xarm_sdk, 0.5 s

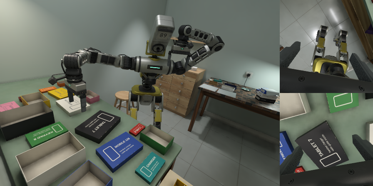R 520 -446 172, 0 1 -100, -71 -70 -1, 110. L 255 113 354, 0 0 -100, 0 -100 0, 110. Base. Camera 1111 -229 526, -90 12 -41, 8 99 11
right.set_servo_cartesian([519.8, -446.5, 171.9, -179.5, 0.2, -45.2])
right.set_gripper_position(850)
left.set_servo_cartesian([255.4, 112.7, 354.3, 180.0, -0.1, 0.0])
left.set_gripper_position(850)
base.move(0.0, 0.0, 0.0)

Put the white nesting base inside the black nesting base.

right.set_servo_cartesian([520.1, -446.3, 171.6, -179.6, 0.3, -45.2])
left.set_servo_cartesian([255.6, 112.7, 354.3, 180.0, 0.0, 0.0])
base.move(119.4, 0.1, 0.1)
